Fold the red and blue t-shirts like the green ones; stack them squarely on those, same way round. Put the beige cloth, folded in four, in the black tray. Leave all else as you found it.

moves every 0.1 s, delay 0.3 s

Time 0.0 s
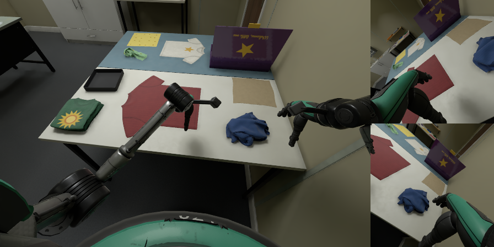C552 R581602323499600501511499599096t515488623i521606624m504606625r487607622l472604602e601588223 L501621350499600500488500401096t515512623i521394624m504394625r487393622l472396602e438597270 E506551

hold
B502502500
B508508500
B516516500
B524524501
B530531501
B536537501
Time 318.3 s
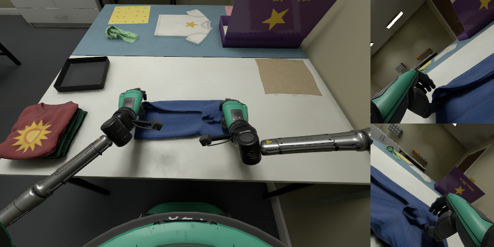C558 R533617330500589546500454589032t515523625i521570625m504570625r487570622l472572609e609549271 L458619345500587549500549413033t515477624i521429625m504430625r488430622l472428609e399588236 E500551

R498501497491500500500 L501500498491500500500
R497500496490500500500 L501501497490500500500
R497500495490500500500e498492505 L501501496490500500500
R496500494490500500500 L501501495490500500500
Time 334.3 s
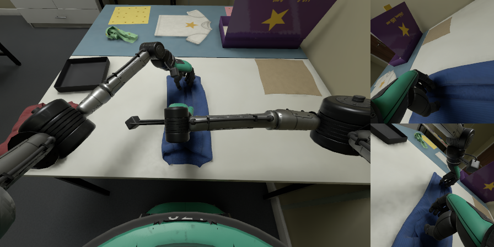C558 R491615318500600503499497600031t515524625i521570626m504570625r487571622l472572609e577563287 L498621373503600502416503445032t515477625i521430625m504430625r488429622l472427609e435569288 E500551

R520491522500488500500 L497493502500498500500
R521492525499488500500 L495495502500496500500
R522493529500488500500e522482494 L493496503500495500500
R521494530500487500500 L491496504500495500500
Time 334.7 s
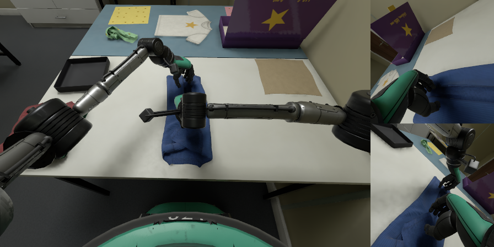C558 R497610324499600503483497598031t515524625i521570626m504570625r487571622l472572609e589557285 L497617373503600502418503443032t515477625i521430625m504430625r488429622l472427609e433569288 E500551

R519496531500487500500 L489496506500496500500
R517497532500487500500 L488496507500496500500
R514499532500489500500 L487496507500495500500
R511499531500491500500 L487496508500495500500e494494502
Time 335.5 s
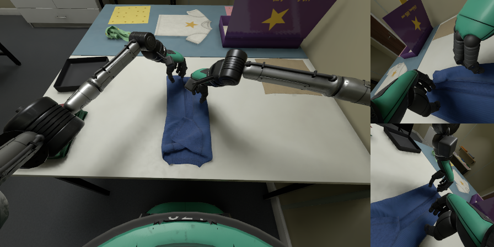C558 R511607349499600502452497588031t515524625i521570626m504570625r487571622l472572609e596548283 L489614378502600502426503433032t515477625i521430625m504430625r488429622l472427609e429567289 E500551

R504504532500496500500e485498510 L493498507500496500500
R504505531500496500500e483498511 L495498506500496500500
R503505529501496500500 L496500506500496500500
R502505527501496500500 L496502505500496500500
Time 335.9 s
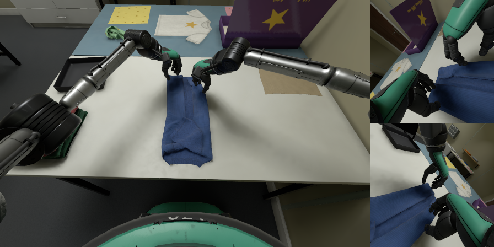C558 R513608361499600503447497585031t515524625i521570626m504570625r487571622l472572609e593548286 L485613381502600502430503429032t515477625i521430625m504430625r488429622l472427609e428566289 E500551

R500505525 L497503505500496500500
R499506523500499500500 L498503504500496500500
R497508520500499500500 L499504504500497500500
R497508518 L499504504500497501500
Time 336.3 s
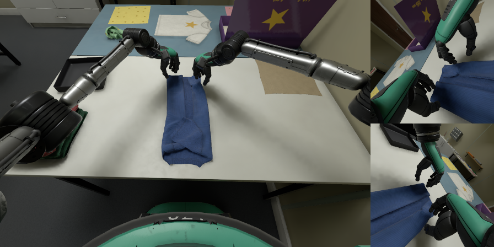C558 R514610373499600502442497582031t515524625i521570626m504570625r487571622l472572609e585548290 L483613383502600502434503425032t515477625i521430625m504430625r488429622l472427609e429565290 E500551

R496507516 L499504503
R497506515501499500500 L500503503500498500500
R497504510 L500502502
R499502504
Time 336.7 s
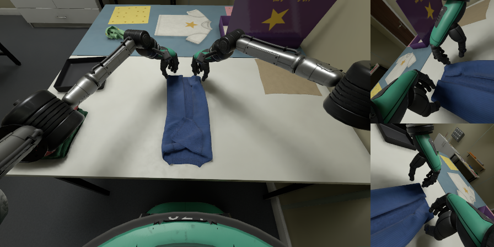C558 R513613381498600502441497581031t515524625i521570626m504570625r487571622l472572609e576550293 L482615385502600502438503422032t515477625i521430625m504430625r488429622l472427609e431565290 E500551

hold
hold
hold
R500502500 L500503500
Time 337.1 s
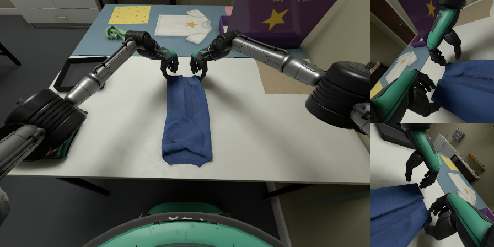C558 R512615386498600503440497580031t515524625i521570626m504570625r487571622l472572609e570551294 L482616386502600502439503421032t515477625i521430625m504430625r488429622l472427609e432565290 E500551

R499505501 L500506500
R499508501 L500508500
R499510501 L500509501
R499511500 L500511501
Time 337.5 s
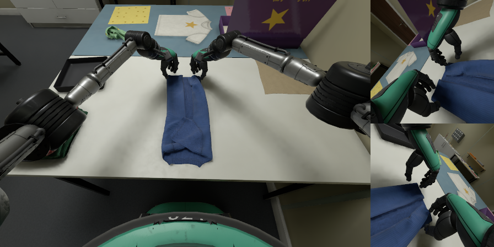C558 R513616386498600503440497580031t515524625i521570626m504570625r487571622l472572609e570552294 L482617386502600502439503421032t515477625i521430625m504430625r488429622l472427609e432565290 E500551

R500511501 L501512501
R500510501 L500511501
R499510501 L500510501
R499509500 L500508501
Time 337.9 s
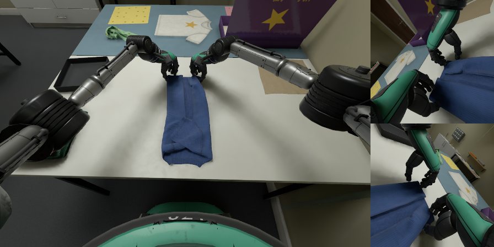C558 R512619386498600503440497580031t515524625i521570626m504570625r487571622l472572609e568553294 L482620387502600502439503421032t515477625i521430625m504430625r488429622l472427609e433565290 E500551

R500507500 L500507500
R500504500 L500504500
hold
Rm501500501
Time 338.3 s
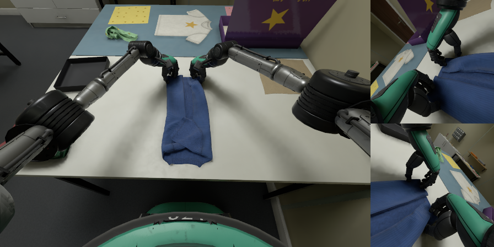C558 R512623387498600503440497580031t515524625i521569626m504570625r487571622l472572609e565555294 L482624387502600502439503421032t515477625i521430625m504430625r488429622l472427609e436566290 E500551

Ri501501500 Lt500499499
hold
Rt500506500i500495500m500495500r500494500l500495500 Lt500494500i500505500m500505500r500505500l500505500
R501503498i500496500 L499502499t500496500
Rt500506500i500496500m500495500r500494500l500495500 Lt500496500i500505500m500505500r500506500l500505500
R502504497t500505500i500495500m500495500r500494500l500495500 L498502498t500495500i500506500m500505500r500506500l500506500
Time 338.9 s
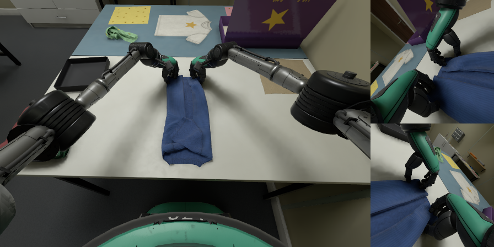C558 R512624387498600504440496580030t515524625i521569625m504569625r487571622l472572609e565556294 L482625387502600502439503421031t515476624i521431625m504430625r488429622l472427609e436566291 E500551

Rt500505500m500495500r500494500l500495500 L498502498i500506500r500506500l500506500
R502504497t500505500i500495500m500495500r500494500l500495500 L498502498t500496500i500506500m500505500r500506500l500506500
R502504497t500506500i500494500m500495500r500494500l500495500 L498502498t500495500i500507500m500505500r500506500l500506500
Rt500506500i500494500m500495500r500494500l500495500 Lt500495500i500507499m500505500r500506500l500506500
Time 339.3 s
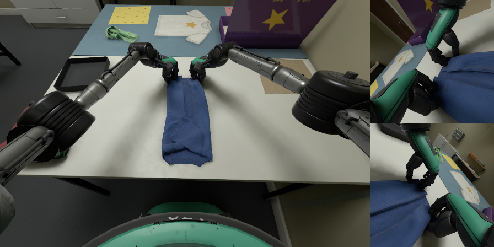C558 R512623387498600504440496580017t515531625i521564625m504562625r487562622l472565609e566556294 L482625387502600503439503421018t515470624i521437626m504437625r488437622l472435610e435566290 E500551

R503504497t500506499i500493499m500495500r500494500l500495500 L498502498t500495500i500508499m500505500r500506500l501506500
Rt500507499i500498499m500495500r500494499l500495500 L498502498t500494500i500508499m500505500r500506500l501506500
Rm500495500r500494499l500495500 L499502498t500494500m500505500r500506500l500506500
R502504498t500506500m500495500r500495500l501495500 Lt500494500i500507499m500505500r500506499l500506500
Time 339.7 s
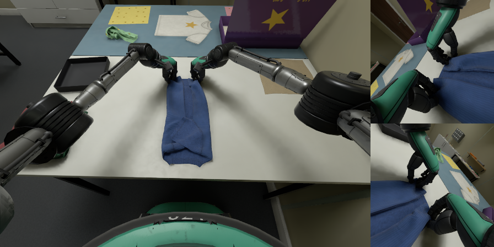C558 R512623386498600504440496580006t515537625i521560626m504557625r487555622l472559609e567556294 L482625386502600503439503421008t515465625i521443626m504442625r487445622l472443610e434567290 E500551

Rt500506500m500494500l501495500 Lt500492499m500505500
Rt500507499m500498499l500495500 Lt500491499m500506500
Rt500508497i500496499m500496498r500501500l500499500 Lt500494498m500501499
Rt502522492i499488497m500491496r500500499l500499500 Lt501482494i498511496m500504498
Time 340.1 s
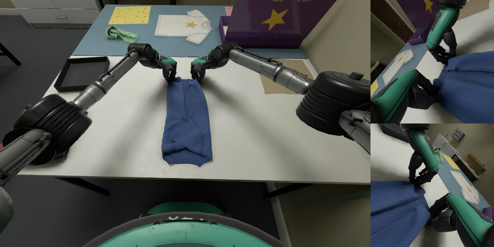C558 R512623385498600504440496580001t515540625i521560626m504553626r487548622l472553609e568556294 L482625386502600503439503421000t515462626i522448626m504448626r487452622l472450610e434567290 E500551

Rt503533486i499482494m501487495 Lt503470487i498517493m501506496
Rt504536483i499481493m501487494r500499500l500499500 Lt505462482i497521490m501508495
L499502500m501507496
Rt503536483i498481492m500486493
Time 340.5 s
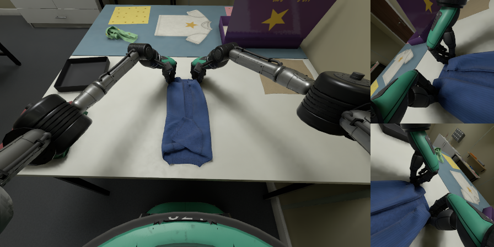C558 R512623385498600504440496580000t515541626i521558626m504553627r487547621l472550609e568556294 L482625386502600502439503421000t514462626i521449626m504451625r487453621l472451610e434567290 E500551

Lm500504498
Lt504466483
Rt503536483
hold
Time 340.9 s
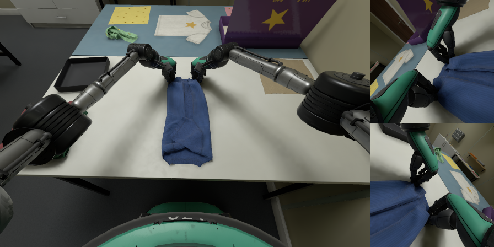C558 R512623385498600504440496580000t516542626i523557626m503553627r487547622l472549609e568556294 L482625386502600502439503421000t515459625i522447626m505454623r487453621l472451610e434567290 E500551

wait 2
R502500498 L500498498500500500500
R503495496500500500500e510494500 L501493496501500500500
R503490494m503488494 L501488494501500499500
R502485492501500501500 L502484492502500499500
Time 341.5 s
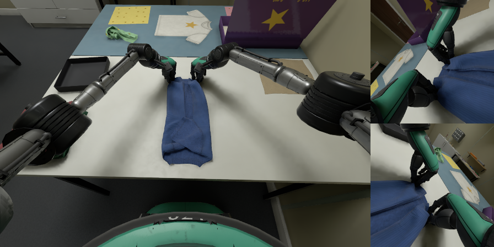C558 R512623385498600503440496580000t516543626i524556626m502551627r487547622l472549609e568556294 L482625386502600502439503421000t515458625i523447627m504455623r487453621l472451610e434567290 E500551

R502483489501500501500 L501483490
R501482489502500502500 L501482489502500499500
R501481489502500502500 L500481488502500498500
R500482488502500502500 L499481487502500498500
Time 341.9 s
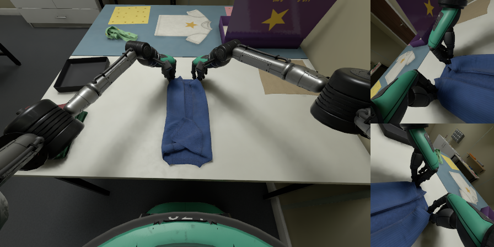C558 R513619382497600504440495580000t514549624i526557626m502546624r487547622l472549609e576553293 L482619382503600505439505421000t514456624i523446627m504455623r487453621l472451610e428569287 E500551

R500482487502500502500 L499482486502500498500
R500483486502500502500 L500483487502500498500
R501484487502500502500 L500485487502500498500
R500486488502500502500 L500486488502500498500
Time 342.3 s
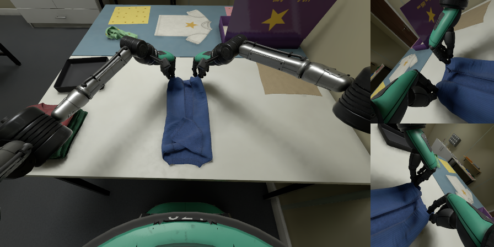C558 R513612378495600507440491580000t514549624i526557626m502546624r487547622l472549609e582551291 L482613378505600507439509421000t514456624i523446627m504454623r487453621l472451610e422571284 E500551

R500489489e512494495 L500489489
R500491490501500501500e510494496 L500492490501500499500
L499494494
hold
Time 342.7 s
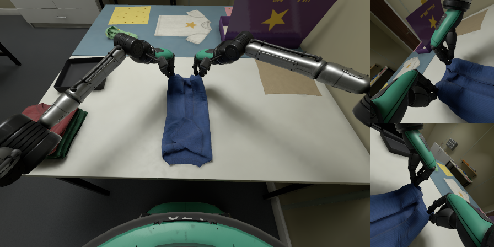C558 R513606373492599511441487580000t514550624i526557626m502546624r487547622l472549609e589549288 L482607373508599511440513421000t514456624i523446627m504454623r487453621l472451610e417572281 E500551

hold
hold
hold
hold
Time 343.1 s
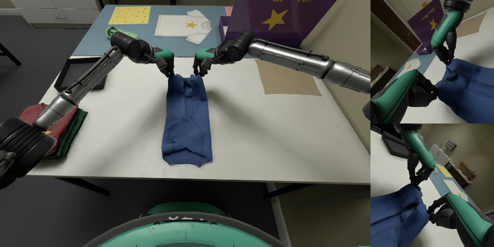C558 R514604371492599511441486579000t514550624i526557626m502546624r487547622l472549609e591547287 L482605371508599512440514421000t514456624i523446627m504454623r487453621l472451610e414572279 E500551

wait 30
R500499499
R500496497 L500496497
R501492494501500501500 L500493494501500499500e493498498
R501490492502500501500 L500490492
R501489491502500501500 L500490491501500499500
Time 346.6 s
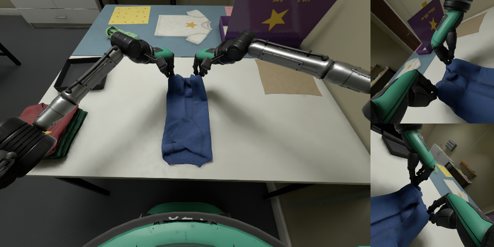C558 R513604371492599511441486579000t514550624i526557626m502546624r487547622l472549609e591547287 L482605371508599511440514421000t514456624i523446627m504454623r487453621l472451610e414572279 E500551

R500489490501500501500 L501489490501500499500
R501488489501500501500 L500489489502500498500
R501488488502500501500 L500488488
R502488488502500502500 L500487487502500499500
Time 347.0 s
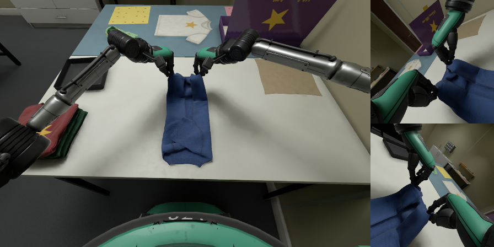C558 R514601368491599513441484579000t514550624i526557626m502546624r487547622l472549609e594547285 L482602369509599513440516421000t514456624i523446627m504454623r487453621l472451610e412572278 E500551

R501488486 L500487486502500499500
R501488485501500502500 L501488485502500498500
R501487484502500501500 L501488484
R501488483502500502500 L501488483502500498500
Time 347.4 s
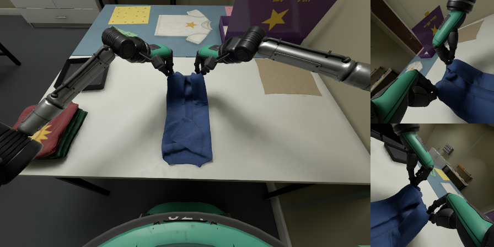C558 R514596364489598516441481579000t514550624i526557626m502546624r487547622l472549609e599546282 L482597364511598515441519422000t514456624i523446627m504454623r487453621l472451610e408572276 E500551

R501487482503500502500 L500487482502500498500
R502487481503500502500 L500487481503500498500
R501486480503500502500 L501487480503501498500
R501486479503500502500 L501487479503501498500
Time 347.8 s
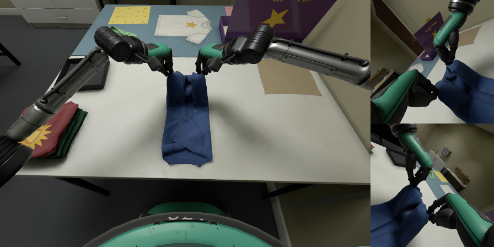C558 R514591357487597518442478578000t514550624i526557626m502546624r487547622l472549609e603545278 L483592358513597518441522422000t514456624i523446627m504454623r487453621l472451610e404572272 E500551

R501488478503500502500e513494487 L501488478502500497500
R502490477503499502500 L501490477503500497500
R502493477503499503500 L501493477503500498500
R501496477503500503500 L501496477503500498500
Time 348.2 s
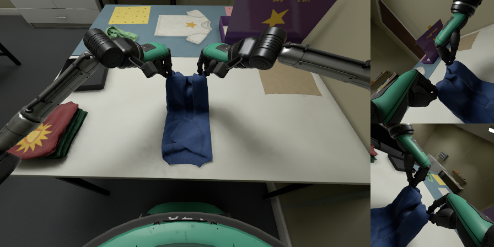C558 R515586350484596522443472577000t514550624i526557626m502546624r487547622l472549609e608544273 L483587350517596522441528424000t514456624i523446627m504454623r487453621l472451610e400573268 E500551

R501501477503500503500 L501501476503500497500
R501505476503500502500 L500506476503500497500
R501509476503500502500 L500509476503500497500
R501512476503500503500 L500512477503500498500
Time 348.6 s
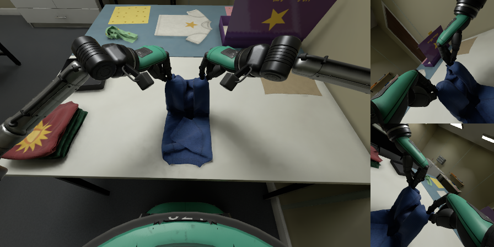C558 R515583341480594527444467575000t514550624i526557626m502546624r487547622l472549609e613543267 L483584341520594526443533425000t514456624i523446627m504454623r487453621l472451610e396573262 E500551

R501515477503500503500 L501514477504500498500
R501516477503500503500 L501515477504500497500
R501516478503500502500 L500516478503500497500
R501515479503499502500 L500516479503500498500
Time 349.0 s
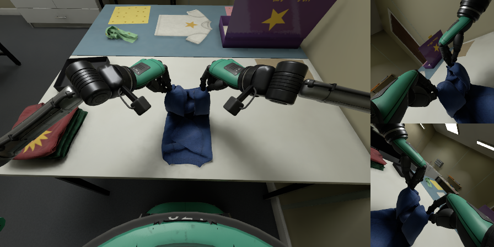C558 R516587330476592532445461574000t514550624i526557626m502546624r487547622l472549609e618546258 L484588330524592531444539427000t514456624i523446627m504454623r487453621l472451610e390575250 E500551

R500514480503499502500 L500515481503500498500e493499478
R501514481503500502500 L501514481502500498500
R500515482502500502500 L500515483502500498500
R501515484502500502500 L500515484
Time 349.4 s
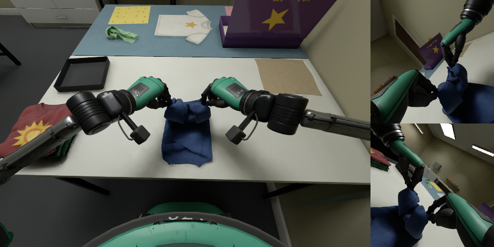C558 R516592323474590535446456572000t514550624i526557626m502546624r487547622l472549609e619548253 L484593323527590535446544429000t514456624i523446627m504454623r487453621l472451610e388576242 E500551

R501515485 L500515485502500499500
R500515485502500501500 L500515485502500499500
R500515486502500501500 L500515486
R500515486502500501500 L500515487501500499500
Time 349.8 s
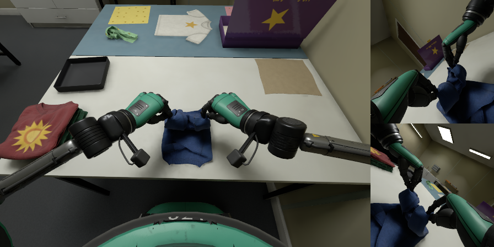C558 R516598315471588538447452570000t514550624i526557626m502546624r487547622l472549609e621551248 L484599316529588538447548430000t514456624i523446627m504454623r487453621l472451610e386576234 E500551

R501514488501500501500 L500514488502500499500
R500514489501500501500 L500514489502500499500
R500514490501500501500 L500514490501500499500
R500514490501500501500 L500514491501500499500
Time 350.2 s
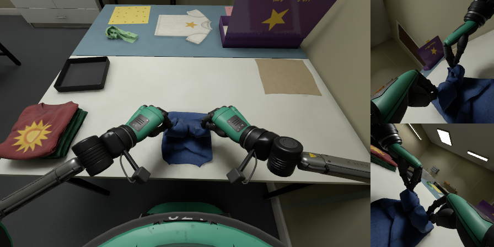C558 R516605309470586541448449569000t514550624i526557626m502546624r487547622l472549609e621554243 L484606309531586540448551431000t514456624i523446627m504454623r487453621l472451610e387577224 E500551

R500512491501500501500 L500513492501500499500
R500511492501500501500 L500512492501500499500
R500511493501500501500e499502499 L500511493501500499500
R500510494501500501500 L500509494501500499500
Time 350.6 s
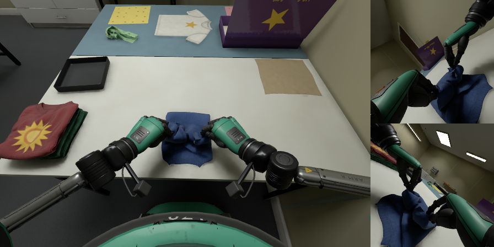C558 R516611305469585542449447568000t514550624i526557626m502546624r487547622l472549609e621556241 L484611305532585542448553432000t514456624i523446627m504454623r487453621l472451610e389578217 E500551

R500506496 L500505496
L499503498
hold
hold
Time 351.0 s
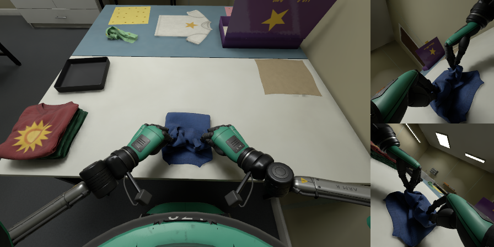C558 R516615303467584544450445567000t514550624i526557626m502546624r487547622l472549609e620557240 L484616303533584543449554433000t514456624i523446627m504454623r487453621l472451610e391579213 E500551

hold
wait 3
R501501502 L500501502
R501502504 L500502503
R501503505 L500503504
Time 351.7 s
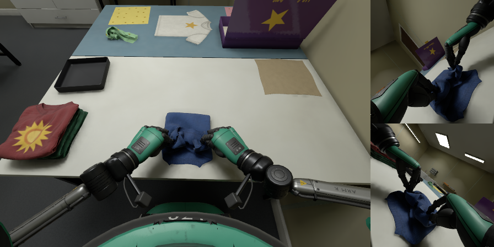C558 R516615302467584544450446567000t514550624i526557626m502546624r487547622l472549609e620557240 L484616303533584543449554433000t514456624i523446627m504454623r487453621l472451610e391579212 E500551

R501503506 L499503504
R501503506 L499503504
R501503505 L499502503
L500501502
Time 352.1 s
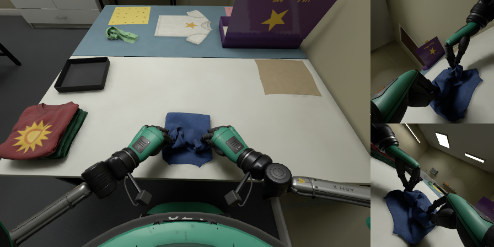C558 R517616304467584544450446567000t514550624i526557626m502546624r487547622l472549609e620558241 L484617304533584543449554433000t514456624i523446627m504454623r487453621l472451610e391579213 E500551

L500501501
hold
hold
hold
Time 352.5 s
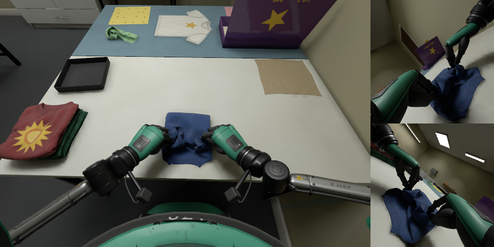C558 R517617306467584544450446567000t514550624i526557626m502546624r487547622l472549609e620558241 L484618305533584543449554433000t514456624i523446627m504454623r487453621l472451610e391580214 E500551

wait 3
R500500501 L500499501
R500500503 L500499503 B498500500
R500499506 L500500505 B495500500
R500499508 L500500507 B492500500
R499499509 L500499509 B489500500
R499500511 L500499512 B487500500
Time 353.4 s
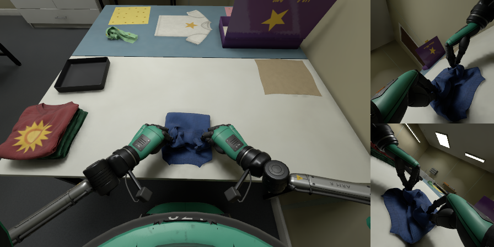C558 R517617306467584544450446567000t514550624i526557626m502546624r487547622l472549609e619558241 L484618306533584543449554433000t514456624i523446627m504454623r487453621l472451610e391580215 E500551

R500500513 L500500514 B486500500
R500499515 L500500515 B485500500
R500500516 L500500516 B484500501
R500500516 L500499516 B484500501
